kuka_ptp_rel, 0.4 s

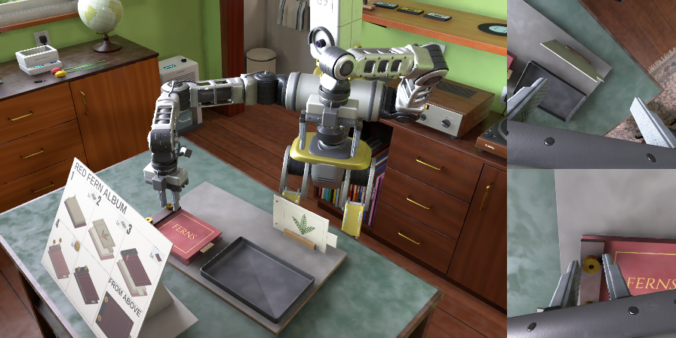R joints 93 61 -90 82 -89 92 -152, 488 -388 904, 0 0 -100, 12 99 0, 30. L joints 136 6 -116 60 -41 98 -133, 465 36 1151, 0 0 -100, 0 100 0, 110. Torso joints 340. Base. Camera 1416 117 1718, -80 -22 -56, -27 96 1

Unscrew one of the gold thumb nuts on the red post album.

R: PTP_REL {A1 1.72, A2 0.09, A3 -2.24, A4 0.07, A5 0.94, A6 -0.68, A7 48.42}
L: PTP_REL {A1 0.03, A2 -0.07, A3 0.02, A4 -0.21, A5 0.03, A6 0.15, A7 -0.07}
SET_torso({t1 -0.9})
